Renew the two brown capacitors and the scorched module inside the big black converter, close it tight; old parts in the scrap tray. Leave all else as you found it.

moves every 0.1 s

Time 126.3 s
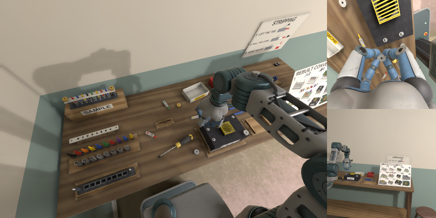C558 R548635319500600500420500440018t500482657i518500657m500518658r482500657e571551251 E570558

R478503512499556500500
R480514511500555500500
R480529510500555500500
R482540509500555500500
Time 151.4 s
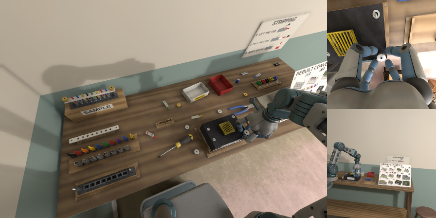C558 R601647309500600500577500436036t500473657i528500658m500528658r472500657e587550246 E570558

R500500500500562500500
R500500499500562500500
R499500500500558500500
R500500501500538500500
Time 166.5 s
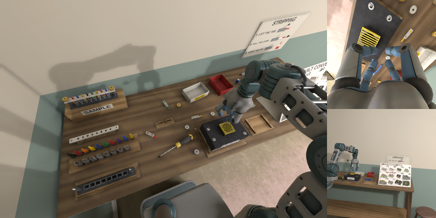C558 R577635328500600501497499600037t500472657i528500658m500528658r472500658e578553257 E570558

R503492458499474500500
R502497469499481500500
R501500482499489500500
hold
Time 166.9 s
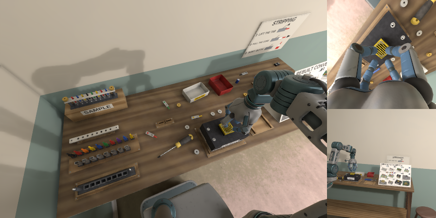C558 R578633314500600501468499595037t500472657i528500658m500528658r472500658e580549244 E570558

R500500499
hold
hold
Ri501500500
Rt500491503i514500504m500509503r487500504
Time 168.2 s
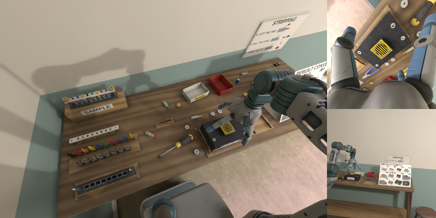C558 R578633314500600500468500595161t500407658i623500639m500593658r377500639e580549244 E570558

R500505500t500505500
R500510500t500505500
R500519500t500504500m500496500
R500526500m500496500
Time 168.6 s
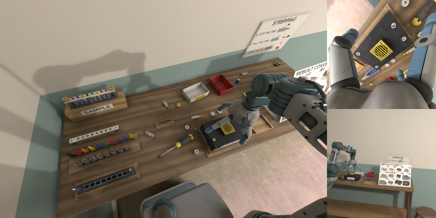C558 R578637314500600500468500595156t500414658i624500638m500588658r376500638e580549246 E570558

R501531501t500501500m500499500
R501531501t500507502i499500501m500489503r502500502
R500528500t500501500i500500499m500499500r499500500
R500522500t500508501i499500501m500488502r502500502
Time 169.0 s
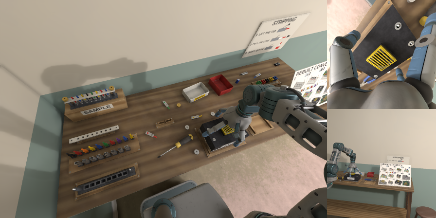C558 R578650315500600500468500595144t500419659i623500639m500581660r377500639e580552250 E570558

R500514500t500516502i495500504m500475502r506500505
R501509500t500497499i501500500m500504498r499500499
R500504499t500491498r498500498
Rt500488497m500515496
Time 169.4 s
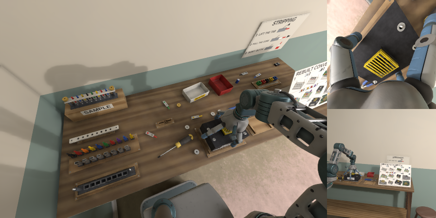C558 R578654315500600500468500595140t500419659i623500639m500578659r378500640e580553252 E570558

R500500500t500495499m500507498
Rt500499500
hold
Rt500505500m500494500
Rt500505500
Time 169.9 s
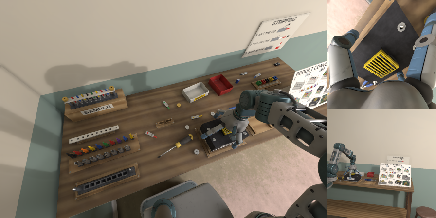C558 R578654315500600500468500595149t500416658i624500638m500584657r376500638e580553252 E570558

Rt500505500
Rt500505500m500495500
Rt500505500m500495500
Rt500505500m500495500
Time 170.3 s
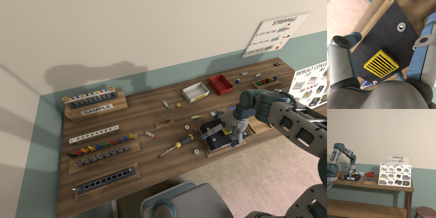C558 R578654315500600500468500595135t500423658i624500638m500577657r376500638e580553252 E570558

Rt500505500m500495500
Rt500505500m500494500
Rt500501500m500494500
Rt500504501m500494501
Rt500514501i497500503m500479501r505500504
Rt500524499i494500505m500466498r507500506
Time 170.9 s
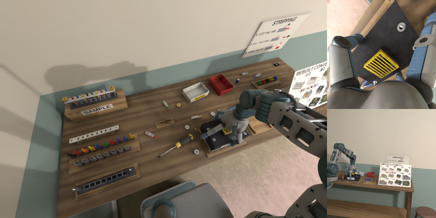C558 R578654315500600500468500595125t500428658i623500639m500571658r378500640e580553252 E570558

Rt500527499i493500506m500460497
Rt500527499i493500506m500459496r507500505
Rt500526499i493500505r507500505
Ri493500505r507500505
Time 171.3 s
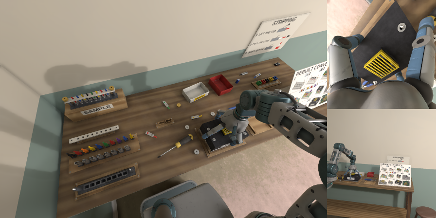C558 R578654315500600500468500595124t500429657i616500645m500571658r386500646e580553252 E570558

Ri493500505r507500505
Ri493500505r507500505
Ri493500505r507500504
Rr507500504
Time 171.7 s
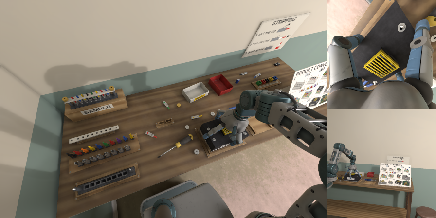C558 R578654315500600500468500595124t500429657i610500649m500571658r391500650e580553252 E570558

Ri497500502r507500504
Ri499500501r507500504
hold
hold
hold
hold
hold
hold
hold
hold
Rt500524500m500475500r513500507
Ri498500502r511500506
hold
hold
Rm500473499
R499500501m500483501
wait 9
Ri499500501m500484501r513500507
Ri498500502r509500505
hold
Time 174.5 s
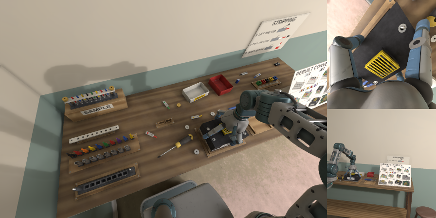C558 R578654314500600500468500595124t500431658i611500649m500574658r392500650e580553252 E570558

hold
hold
hold
hold
hold
hold
hold
hold
hold
hold
hold
Ri499500501r513500507
Ri498500502r509500505
hold
hold
hold
hold
hold
hold
hold
hold
hold
hold
hold
hold
Ri499500501r513500507
Ri498500502r509500505
hold
hold
hold
hold
hold
hold
hold
hold
hold
hold
hold
hold
Ri498500501r513500507
Rr509500505
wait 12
Rr513500507
Rr509500504
hold
hold
Rr508500505
hold
Rr509500505
hold
hold
hold
hold
hold
hold
hold
Rr513500507
Rr511500506
hold
hold
hold
hold
hold
hold
hold
R500498502
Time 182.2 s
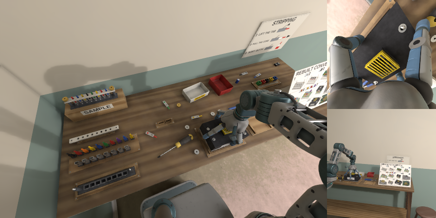C558 R578654314500600500468500595124t500431658i611500649m500574658r393500650e580553252 E570558

R500495502
R499489502
R499483502
R499475502
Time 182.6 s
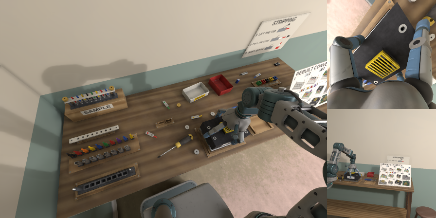C558 R578649315500600500468500595125t500432658i611500649m500575658r393500650e580552251 E570558

R500468501
R500465500
R500465499
R500473500
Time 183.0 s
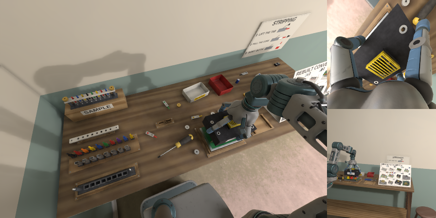C558 R578636315500600500468500595125t500433658i611500649m500577657r393500650e580549246 E570558

R500482500
hold
R500497500
hold
hold
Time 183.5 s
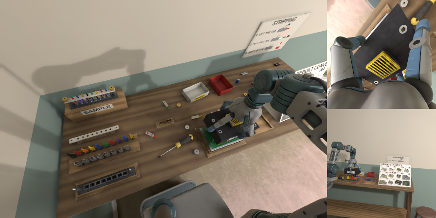C558 R578633315500600500468500595125t500433658i611500649m500577657r393500650e580549245 E570558

R493499502
R485500505
R471500510
R460500514e488506516
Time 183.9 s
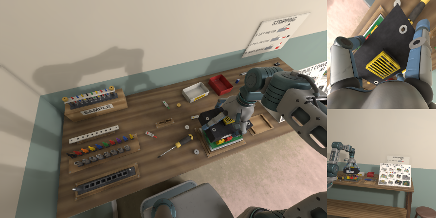C558 R572633317500600500468500595125t500433658i611500649m500577657r393500650e578549247 E570558

R450500517500499500500e483507520
R445500518
R441500520
R442501520
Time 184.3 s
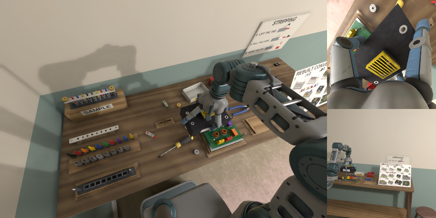C558 R547633325501600500468501595125t500433658i611500649m500577657r393500650e569552257 E570558

R443501519
R443500519
R442500519
R443500520
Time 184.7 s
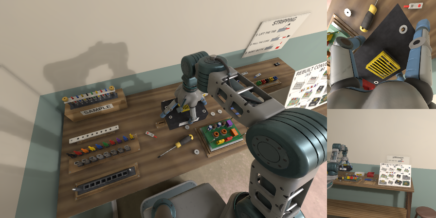C558 R523633333500600499468501595125t500433658i611500649m500577657r393500650e556556268 E570558

R443500520
R443501520
R443502519
R444505519
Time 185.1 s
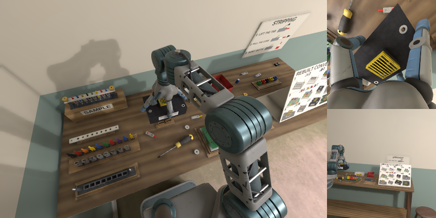C558 R500634342500600499468501595125t500433658i611500649m500577657r393500650e539562279 E570558

R446511518
R451519516
R462527513
R473533509
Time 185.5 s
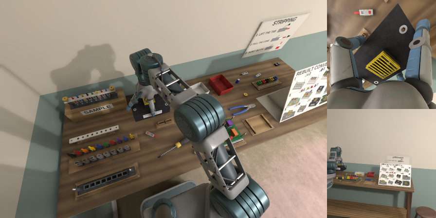C558 R481643348501600499467501595125t500433658i611500649m500577657r393500650e523572288 E570558

R485535505
R494534502
R500529501
R501524500
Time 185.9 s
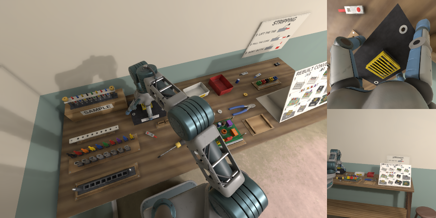C558 R478657349500600500467500595125t500433658i611500649m500577657r393500650e519578291 E570558

R501517500
R500512499
R501507500
R500504500
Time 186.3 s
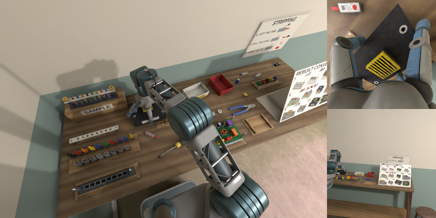C558 R478661349500600500467500595125t500434658i611500649m500577657r393500650e519580292 E570558

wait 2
Rt500510500i499500501m500490501r505500503
Rt500501500i499500500m500501500r501500500
Rt500498500m500502500r501500500
Rt500496500m500504500r501500501
R501502499t500488500i502500498m500510500r496500498
Rt500475499i509500493m500510501r494500496
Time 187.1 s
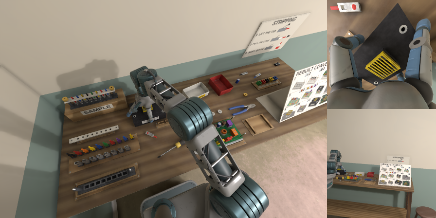C558 R478661349500600500467500595136t500428658i612500648m500582657r390500649e519580292 E570558

Rt500480500r489500492
Rt500490500i507500494m500506501r489500492
Rt500497500i506500495m500505500
R500496500t500511499m500489499r495500495
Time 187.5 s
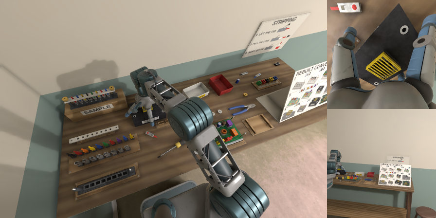C558 R478662349500600500467500595161t500408658i621500641m500592658r378500640e519580292 E570558

R500490500i503500497m500489499
R500481497m500490499
R500472492500501500500t500510499m500490499
R500469482t500512500m500488500
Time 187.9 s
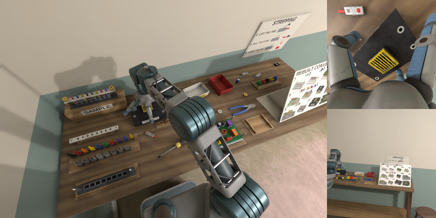C558 R478655348500600500468500595141t500420657i624500638m500580657r376500638e520576290 E570558

R501470470500502500500t500512500m500501500e513478478
R502477458499504500500t500513500e518477472
R502484449499505500500t500512500
R501490444499504500500t500512500
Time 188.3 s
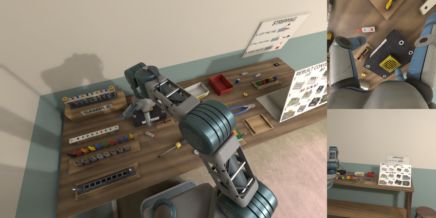C558 R479645332500600501473499596124t500437657i624500638m500580657r376500638e526566279 E570558

R501493442499504500500t500512500
R502495441499505500500t500512500
R502496441499505500500t500512500
R501496444499504500500t500512500
